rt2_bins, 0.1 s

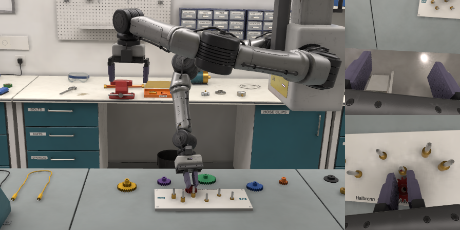R 391 53 51, -13 69 -72, 98 18 0, 17. L 614 168 466, 0 0 -100, -99 12 0, 94. Camera 552 1506 746, -5 -96 -29, -100 5 2

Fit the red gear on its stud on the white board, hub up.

0 125 128 138 127 127 124 255 128 128 128 128 128 128 0
